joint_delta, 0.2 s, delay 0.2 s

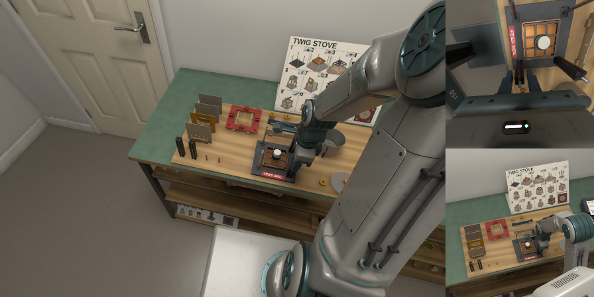R joints 8 16 10 134 -5 30 -81, 405 6 106, 0 0 -100, 100 -4 0, 30. Torso joints 528. Camera -5 164 709, 57 11 -81, 19 -98 0

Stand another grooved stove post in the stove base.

R506473506493511534490500
